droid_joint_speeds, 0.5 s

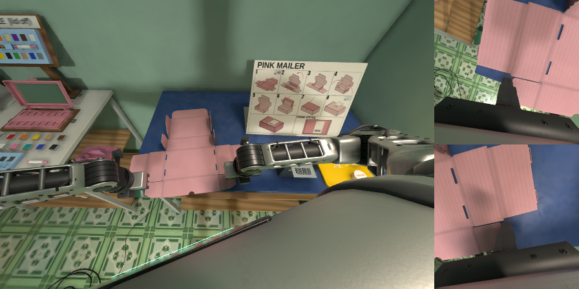R joints 33 49 -77 128 30 -87 89, 290 -168 794, 20 -5 -98, -21 -98 1, 0. L joints 79 46 -121 116 48 -57 76, 365 178 794, 21 -3 -98, -20 -98 -1, 0. Torso joints 450. Base. Head -19 55. Camera 108 -23 1312, 54 -19 -82, -33 -95 0

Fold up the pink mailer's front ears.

[0.07, -0.02, 0.06, 0.12, 0.10, -0.16, 0.02, 1.00, 0.13, 0.02, 0.00, 0.13, 0.10, -0.08, 0.01, 1.00, 0.001, 0.000, 0.000, 0.000, 0.00, 0.00]
